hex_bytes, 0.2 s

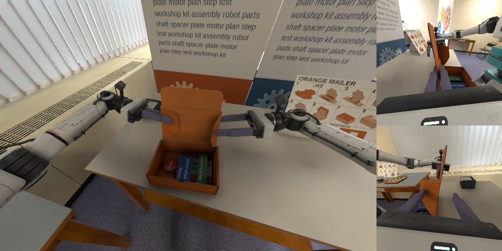R 116 337 347, -97 20 10, 15 23 96, 90. L -71 327 373, 96 20 -21, -16 -23 -96, 8. Base. Head 0 44. Camera 1312, 0 69 72, 100 0 0

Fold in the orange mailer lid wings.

87F89E9148087FB7FA4B2800800800800800800FFF800800800800800
